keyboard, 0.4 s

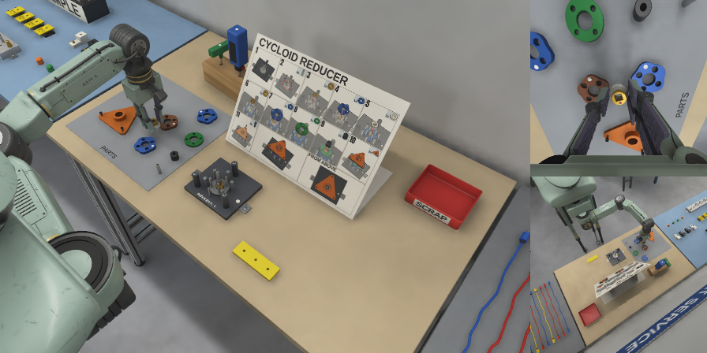R -322 780 850, 0 100 1, -66 1 -75, 28. Base. Camera 831, -1 77 64, 100 2 0

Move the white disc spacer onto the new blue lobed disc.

> a20 f9 s40 q4 x28
